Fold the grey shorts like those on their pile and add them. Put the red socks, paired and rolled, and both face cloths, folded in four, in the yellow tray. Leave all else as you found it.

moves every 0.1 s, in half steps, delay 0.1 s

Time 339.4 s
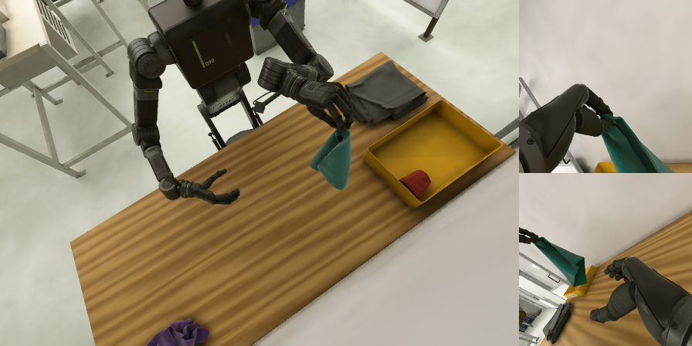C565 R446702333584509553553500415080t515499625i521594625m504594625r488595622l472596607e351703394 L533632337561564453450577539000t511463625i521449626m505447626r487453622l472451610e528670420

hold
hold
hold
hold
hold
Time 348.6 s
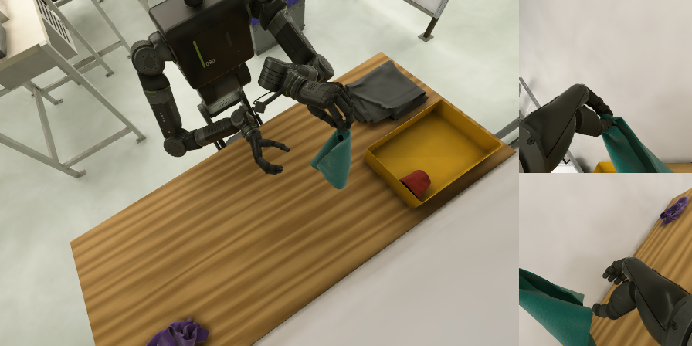C565 R496685345592507461461500408056t515511625i521582625m504583625r488583622l473584609e389708383 L534632337560564453449577539000t511463625i521449626m505447626r487453622l472451610e528670420

R532492494501510502500
R530492492501508502500
R530492492501510502500
R530494492501510502500
R532494491500510503500
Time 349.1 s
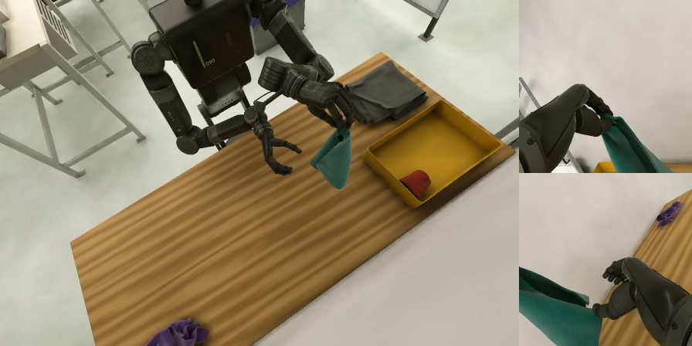C565 R505684342588508453453500412056t515511625i521582625m504583625r488583622l473584609e403708385 L534632337560564453449577539000t511463625i521449626m505447626r487453622l472451610e528670420

R532494491500510503500
R532496491503510503500
R531496490501510502500
R531498490
R529498488e528480481
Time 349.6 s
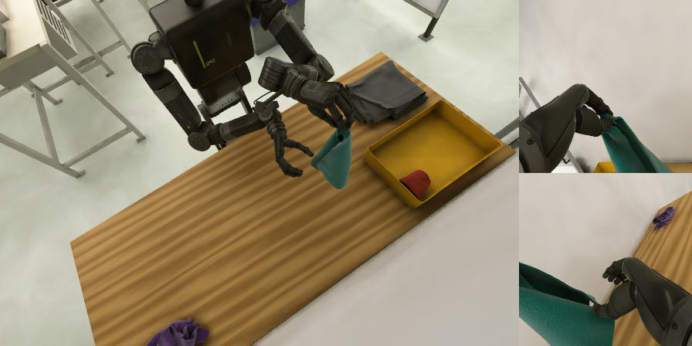C565 R514684338584510446446500416056t515511625i521582625m504583625r488583622l473584609e415705386 L534632337560564453449577539000t511463625i521449626m505447626r487453622l472451610e528670420

R529498488e522474468
R527498485e522474473
R524498482e520476475
R520496478e518474472
R519498476e516476476
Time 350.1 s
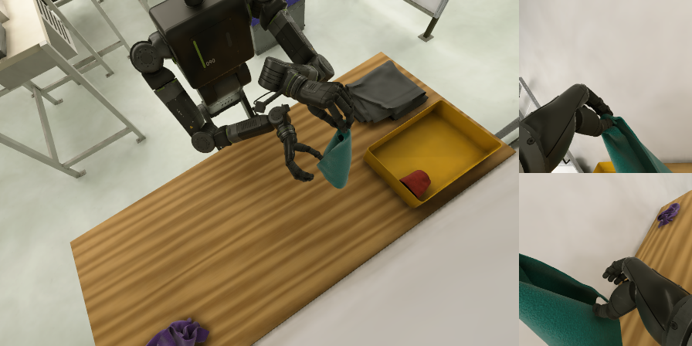C565 R522684333584510446446500416056t515511625i521582625m504583625r488583622l473584609e421698379 L534633337560564453449577539000t511463625i521449626m505447626r487453622l472451610e528670420

R518498474e516474476
R518498474e515472471
R515496474e513476478
R507496484501500502500
hold
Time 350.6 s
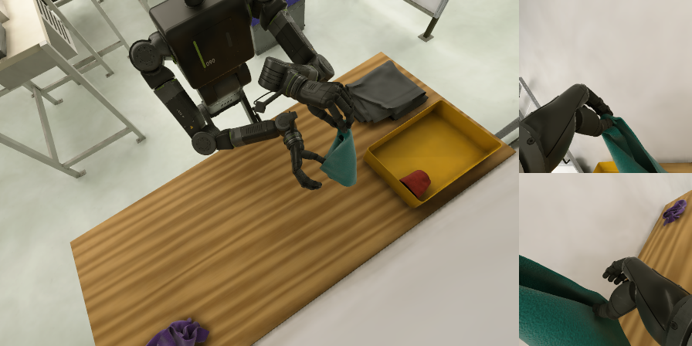C565 R526684327584511446446500416056t515511625i521582625m504583625r488583622l473584609e424692374 L534632337560564453449577539000t511463625i521449626m505447626r487453622l472451610e528670420

hold
hold
R498498501
hold
hold
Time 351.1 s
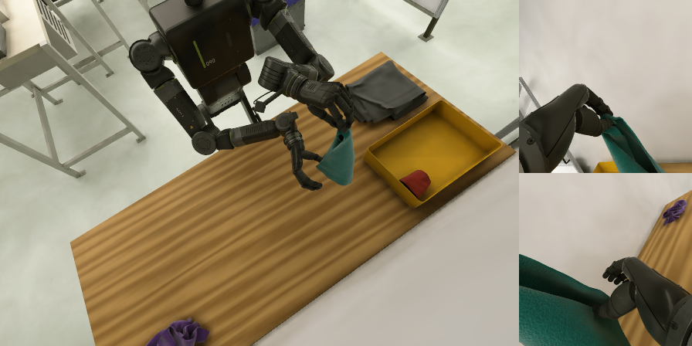C565 R526684327584511446446500416056t515511625i521582625m504583625r488583622l473584609e424692374 L534632337560564453449577539000t511463625i521449626m505447626r487453622l472451610e528670420

hold
hold
hold
hold
hold
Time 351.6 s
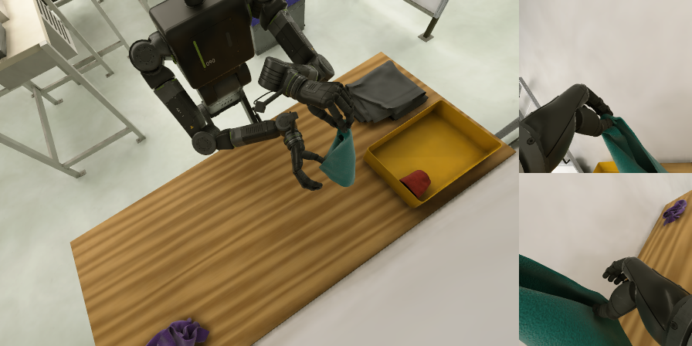C565 R526684327584511446446500416056t515511625i521582625m504583625r488583622l473584609e424692374 L534632337560564453449577539000t511463625i521449626m505447626r487453622l472451610e528670420

hold
hold
hold
hold
hold
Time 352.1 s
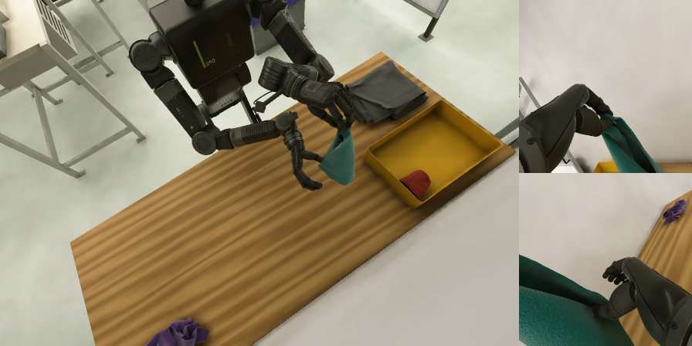C565 R526684327584511446446500416056t515511625i521582625m504583625r488583622l473584609e424692374 L534632337560564453449577539000t511463625i521449626m505447626r487453622l472451610e528670420

hold
hold
hold
hold
hold
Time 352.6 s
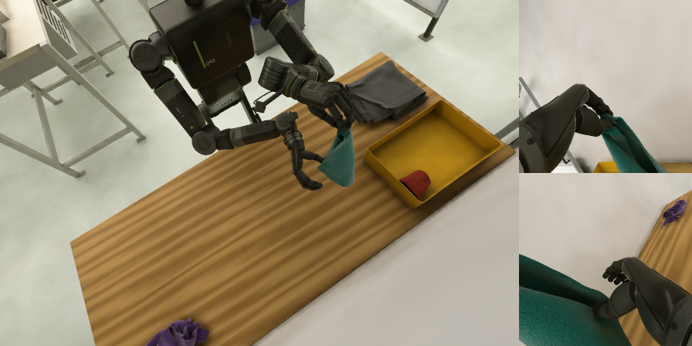C565 R526684327584511446446500416056t515511625i521582625m504583625r488583622l473584609e424692374 L534632337560564453449577539000t511463625i521449626m505447626r487453622l472451610e528670420

hold
hold
hold
hold
hold
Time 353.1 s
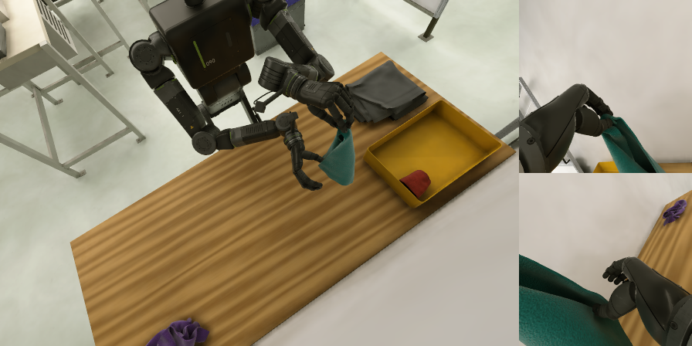C565 R526684327584511446446500416056t515511625i521582625m504583625r488583622l473584609e424692374 L534632337560564453449577539000t511463625i521449626m505447626r487453622l472451610e528670420

hold
hold
hold
hold
hold
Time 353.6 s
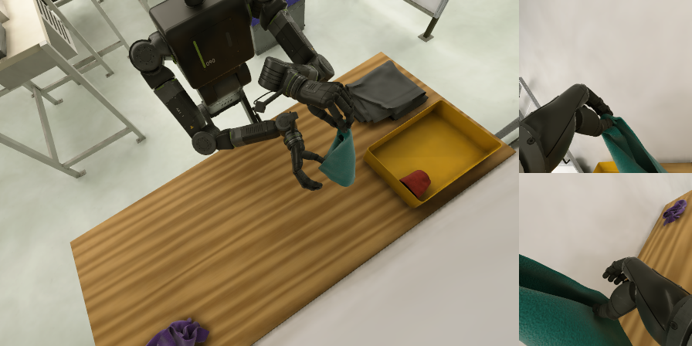C565 R526684327584511446446500416056t515511625i521582625m504583625r488583622l473584609e424692374 L534632337560564453449577539000t511463625i521449626m505447626r487453622l472451610e528670420

hold
R500498503t500501500i500498500m500498500r500498500l500498500
R502498506t500504500i500495500m500495500r500495500l500494500e505492493
R504498507e505490493
R502498506t500504500i500495500m500495500r500495500l500495500e505494496
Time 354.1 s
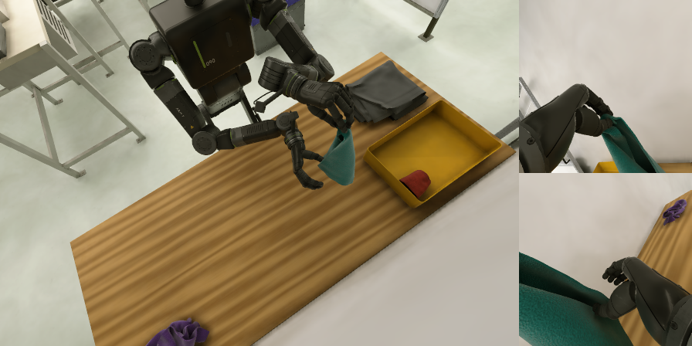C565 R527684327584511446446500416049t515514625i521578625m504579625r488579622l473579609e425691373 L534632337560564453449577539000t511463625i521449626m505447626r487453622l472451610e528670420

R504498507t500504500i500495500m500495500r500495500l500495500e506494498
R504498507t500504500i500495500m500495500r500495500l500494500e505492493
R502496506t500505500i500495500m500495500r500495500l500495500e505490493
R501498507t500505500i500495500m500495500r500495500l500495500e503490492
R501498507t500505500i500495500m500495500r500495500l500495500e505488490
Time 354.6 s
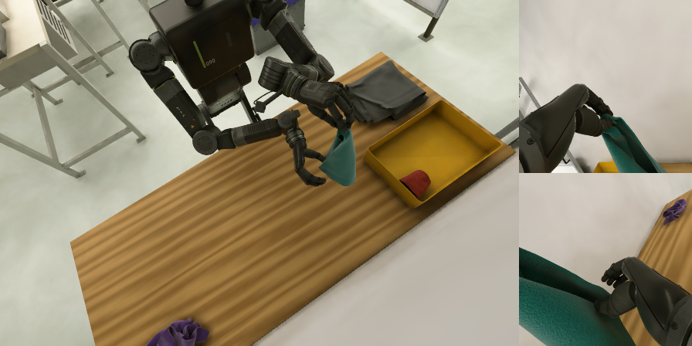C565 R528684329584511446446500416036t515520625i521571625m504571625r488572622l473572609e426689371 L534632337560564453449577539000t511463625i521449626m505447626r487453622l472451610e528669420

R502498506t500505500i500495500m500495500r500495500l500495500e506488492
R502496506t499505500i500495500m500495500r500495500l500495500e506488492
R504498507t499506500i500495500m500495500r500495500l500495500e506488492
Rt500506500i500495500m500495500r500495500l500495500
Rt500506500i500495500m500495500r500495500l500495500
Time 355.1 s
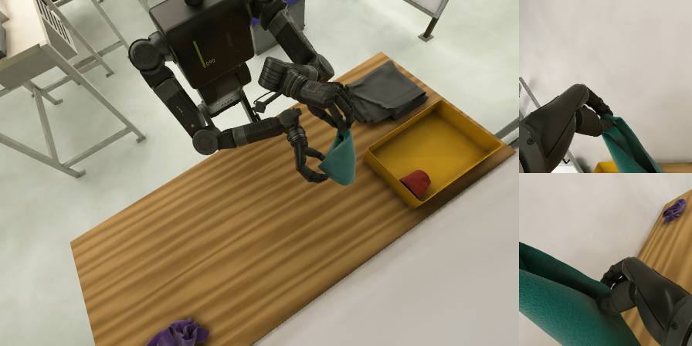C565 R529684330584511446446500416018t515529625i521562626m504562625r488563622l472563609e427686369 L534632337560564453449577539000t511463625i521449626m505447626r487453622l472451610e528670420

Rt500506500i500495500m500495500r500495500l500495500
Rt500506500i500494500m500495500r500495500l500495500
Rt500506500i500494500m500495500r500495500l500495500
Rt500506500i500494500m500495500r500495500l500495500
Rt500506500i500494500m500495500r500495500l500495500
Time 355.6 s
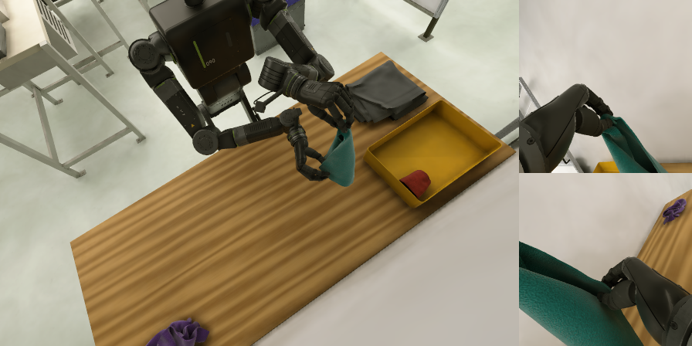C565 R529684330584511446446500416003t515537625i521555626m504555626r488555622l472555609e427686369 L534632337560564453449577539000t511463625i521449626m505447626r487453622l472451610e528670420

Rt500506499i500494499m500495500r500495500l500495500
Rt500509499i500492498m500495500r500495500l500495500
Rt500506499i500494498m500494499r500495500
Rt500509497i499493498m500497498r500496500
Rt502520493i499487496m500494497
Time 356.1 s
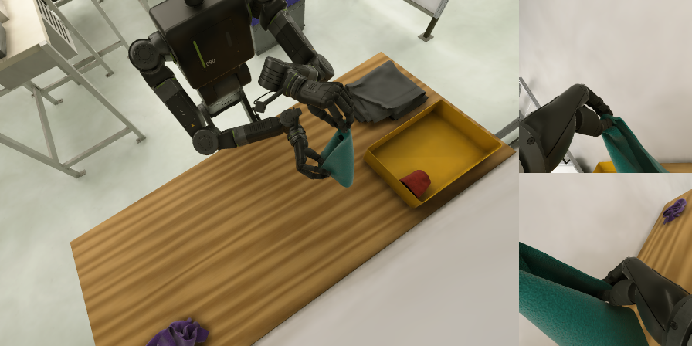C565 R529684330584511446446500416000t515537626i521553626m504551626r488548622l472549609e427686369 L534632337560564453449577539000t511463625i521449626m505447626r487453622l472451610e528670420

Rt503530488i498483494m500492496
Rt504532486i498482492m501492496
Rt504531486
hold
hold
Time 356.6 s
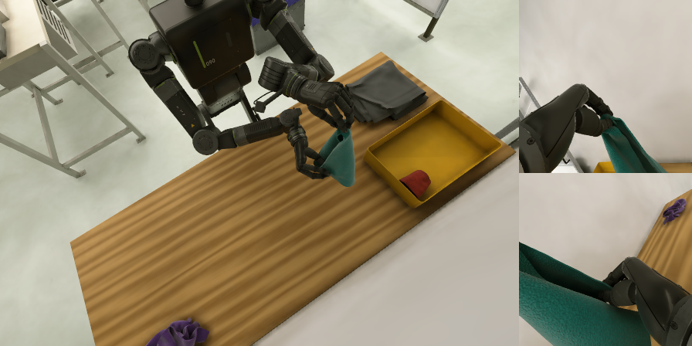C565 R529684330584511446446500416000t512538625i520552626m505551626r488547622l472549609e427686369 L534632337560564453449577539000t511463625i521449626m505447626r487453622l472451610e528670420

hold
R496496501
hold
hold
hold
